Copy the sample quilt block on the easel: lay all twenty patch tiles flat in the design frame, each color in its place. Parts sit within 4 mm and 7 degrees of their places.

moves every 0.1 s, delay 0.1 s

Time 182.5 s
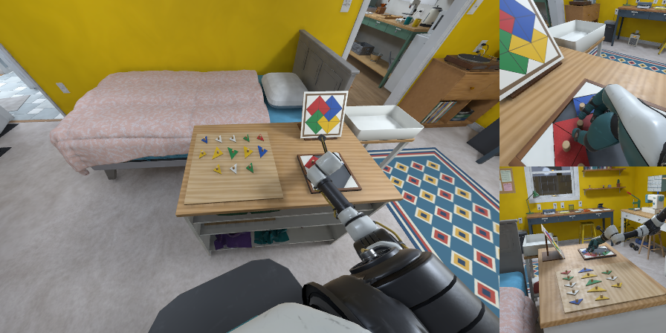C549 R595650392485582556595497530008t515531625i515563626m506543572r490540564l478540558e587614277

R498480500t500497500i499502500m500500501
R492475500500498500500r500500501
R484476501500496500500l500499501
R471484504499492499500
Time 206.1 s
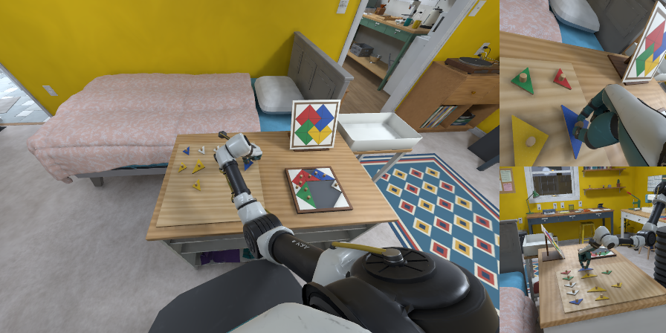C549 R503648388491599507561500579002t515534625i516557626m507544573r490540565l479540558e513618290

R522481499499483499500
R532485499500475500500
R541491498500467500500
R547494497500462500500
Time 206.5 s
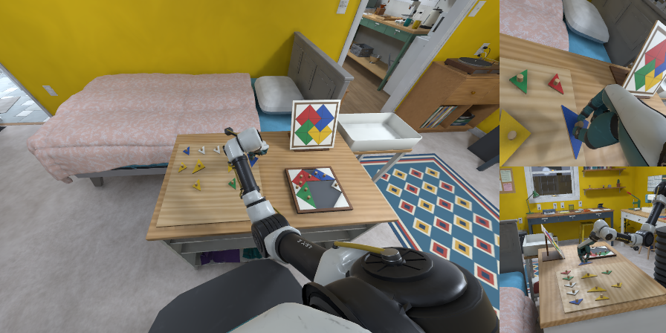C549 R511641388491599504543501590002t515534625i516558626m507544572r490540564l479540558e522620290

R548496496500461500500
R547497494501462500500
R546498492500463500500
R546498491500463501500
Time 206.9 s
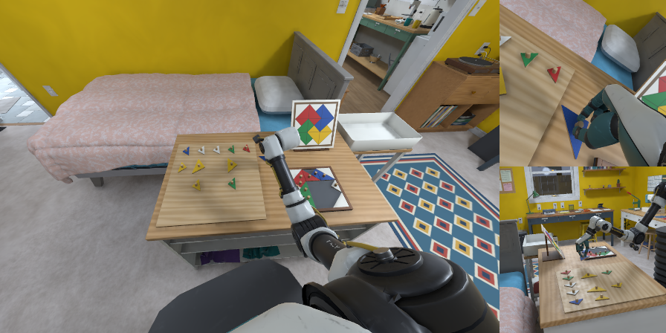C549 R529640387491600499492500600002t515534625i516558626m507544572r490540564l479540558e552622291

R546498489500463501500
R548498486500464501500
R549498483499464501500
R551498481499464501500
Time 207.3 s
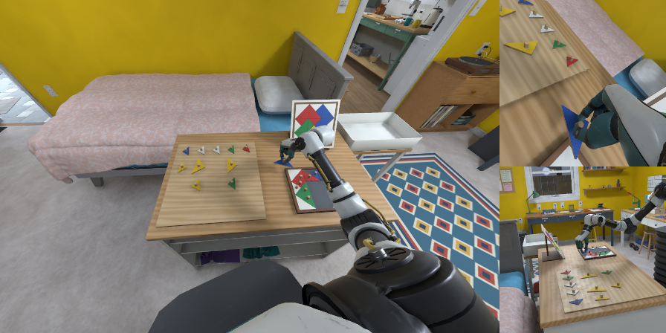C549 R547640382493600495444500583002t515534625i516558626m507544572r490540564l479540558e584609290

R552498478499464501500
R553498474499464501500
R554498471499464501500
R555498469500464501500
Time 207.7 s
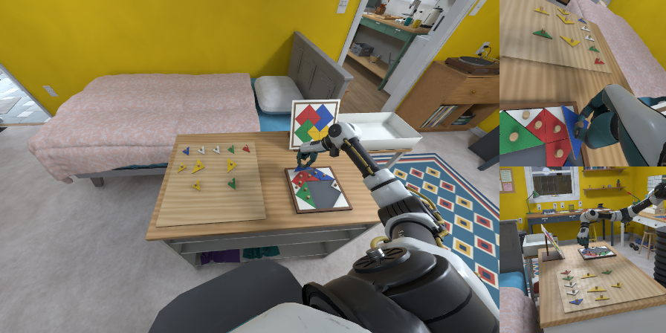C549 R567640374496600491411501545002t515534625i516558626m507544572r490540564l479540558e599592290

R550499470499467501500
R541501473499473501500
R528508480499481500500
R517514486499488499500
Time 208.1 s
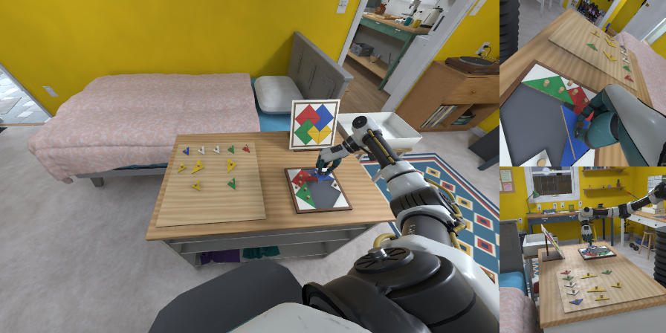C549 R587640363499600490400499502002t515534625i516558626m507544572r490540564l479540558e602586292

R507511493
hold
R500499498t501503499i500498499l500500499
hold
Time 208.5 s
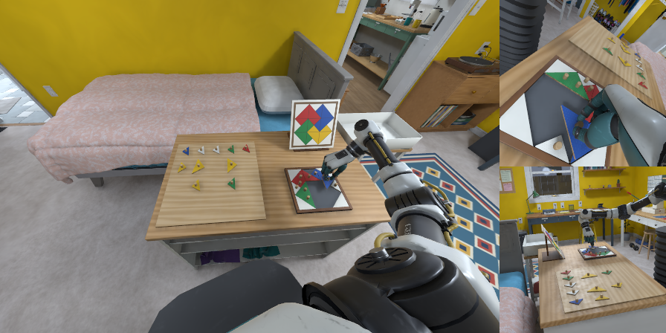C549 R592644360501599490400500491002t515534625i516558626m507544572r490540564l479540558e600588293

hold
hold
hold
hold
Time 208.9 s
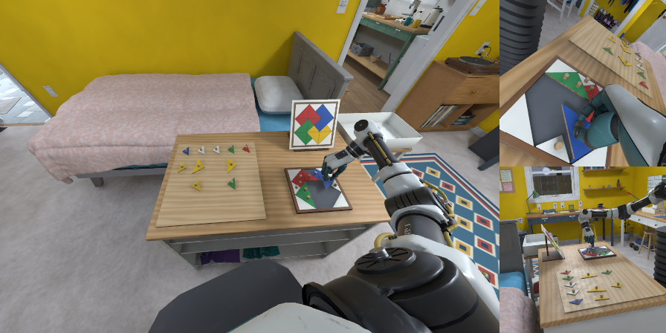C549 R592644360501599489400500492002t515535624i516558626m507544572r490540564l478540557e600588293

R500498498
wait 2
R499503497501495500500
R499509496501492499500
R499510497501493499500
R499506498
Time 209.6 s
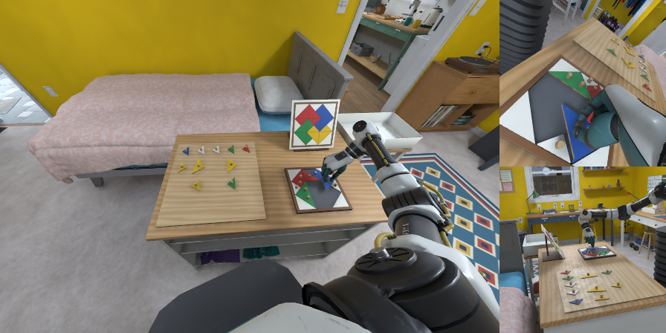C549 R592646359502599490401500486002t515535624i516558626m507544572r490540564l478540557e599589294

R500504498
R500503498
R501503500
R501502500
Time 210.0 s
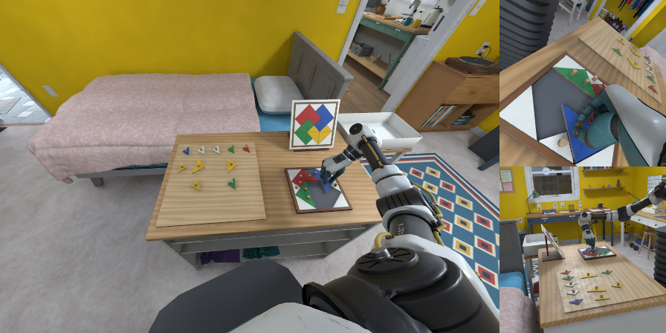C549 R592649359503600491401501483002t515535624i516558626m507544572r490540564l478540557e597591295

R501501500t500501500i500499500
Rt500499500i500501500
Rt500496500i500503500
Rt500495500i499504500
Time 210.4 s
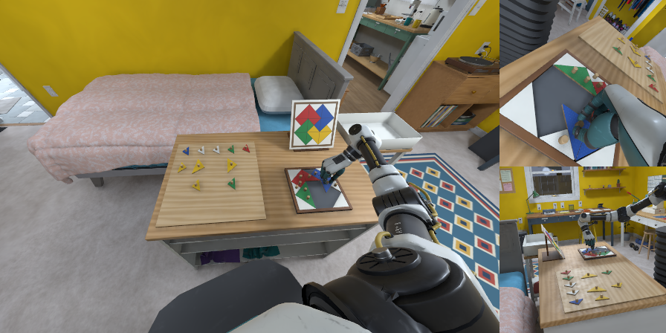C549 R593650360503600491401501483002t515534625i516559626m507544572r490540564l478540557e595592296

hold
Rt500499500i500503500m500500501r500500501l500500501
Rm500500502r500500502
R499496498l500500502
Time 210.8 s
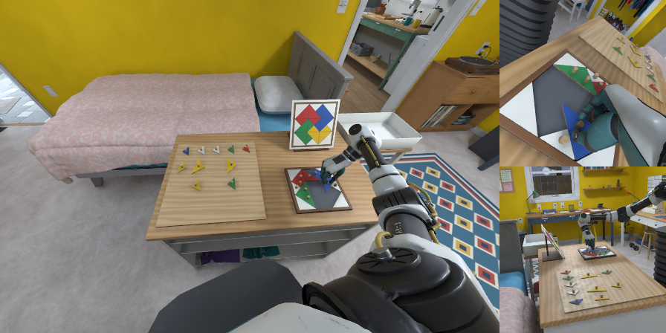C549 R593651360503600491401501483009t515530624i515563626m507544572r490540564l478540558e595592296

R499488498
R499479499500501500500t500498500i500503500m499500501r500500501
R494474502500504500500
R487477506499508500500i499502500
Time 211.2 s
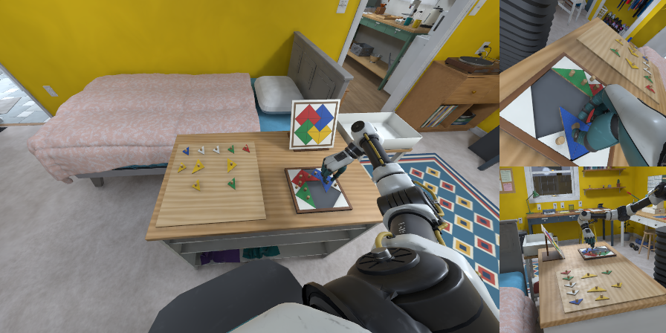C549 R593646360503600490401501484010t515530624i516564626m506544574r490540566l478540559e597590295

R474483514498515500500t500499500
R463490521496522500500
R451496528495529501500
R445498533495534501500
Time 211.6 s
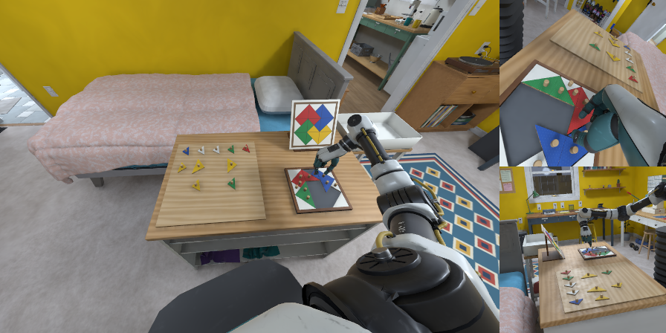C549 R582640366500599486400501508012t515528624i515566626m506544574r490540566l478540559e597589296

R441498535495536502500
R441498535495537502500
R441499535496537503500
R441499535497537504500
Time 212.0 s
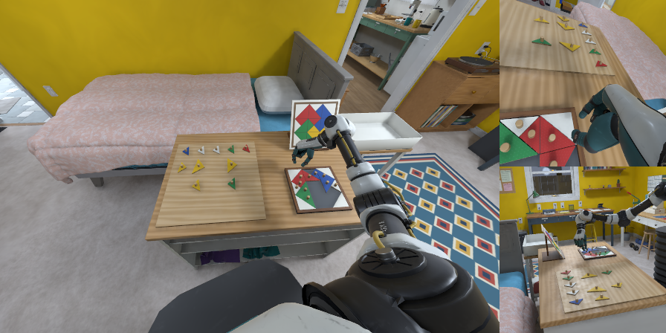C549 R559640380489597480416502554012t515528624i515566626m506544574r490540566l478540559e587598299

R441499535497537504500l501499500
R441498534497537504500
R441499534498537505500
R441499533499537505500
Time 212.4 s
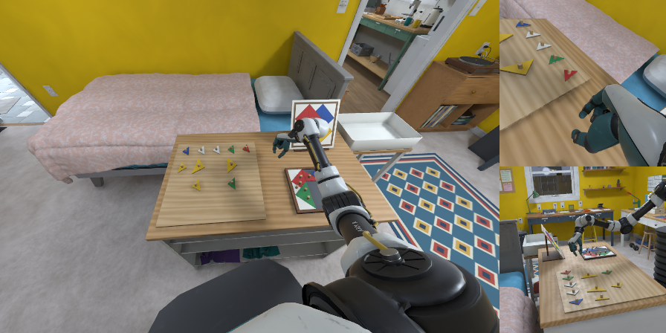C549 R535640395474595485453501588012t515528624i515566626m506544574r490540566l479539559e569607303

R442499533500537505500
R442499532500536505500
R449500528501532504500
R457500522501526503500
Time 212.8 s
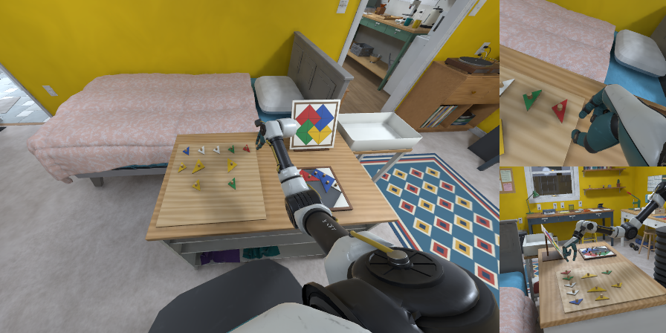C549 R512640409462593499500501600012t515528624i515566626m506544574r490540566l479539559e543611306

R470507514501518502500
R482512508501511501500
R492511503501506500500
hold
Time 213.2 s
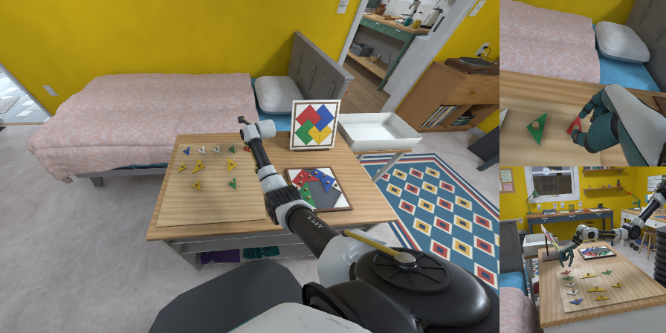C549 R502644416460591509523501597012t515528624i515566626m506544574r490540566l479539559e528608308

hold
R500499498
hold
hold
R500505499
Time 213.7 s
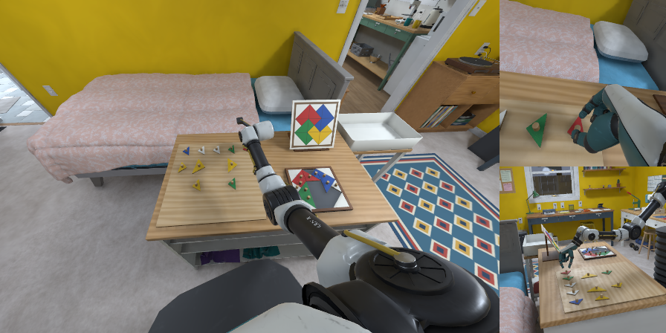C549 R501644416460591510524500597012t515528624i515566626m506544574r490540566l479539559e527608307

R500512499
R499514499
R499510498t500505500i501494500
hold
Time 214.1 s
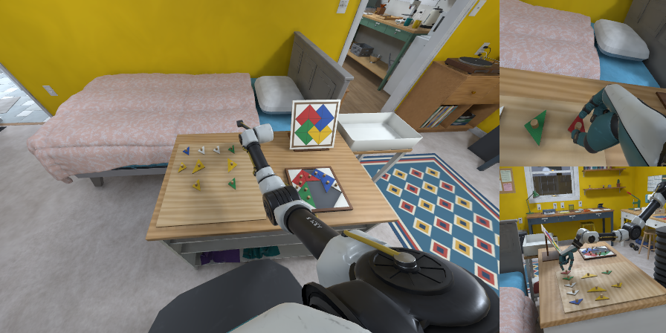C549 R501649416460591510524500597012t515528624i515566626m506544574r490540566l479539559e527608307

R500500498t500505500i501494500
Rt500505500i500494500
R500498499t500504500i500494500
Rt500505500
